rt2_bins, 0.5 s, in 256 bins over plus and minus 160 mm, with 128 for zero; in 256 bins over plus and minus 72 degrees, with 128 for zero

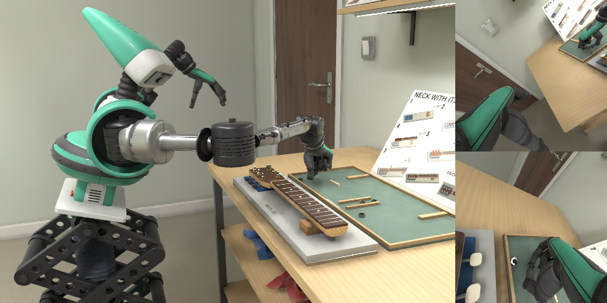R 647 -133 14, 0 0 -100, 65 76 0, 2, tips 18 34 106, 18 59 108, 7 43 66, -9 40 59, -21 41 54. L 403 230 224, 0 0 -100, -100 0 0, 96, tips 15 12 123, 21 -106 124, 4 -106 125, -13 -107 122, -28 -104 102. Base. Camera 88 -1277 432, 24 94 -25, 97 -26 -5

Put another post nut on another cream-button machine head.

0 81 127 178 128 128 116 254 128 128 128 128 128 128 128 128 127 128 130 127 128 129 126 128 128 128 128 128 128 0 128 128 128 128 128 128 128 128 128 128 128 128 128 128 128 128 128 128
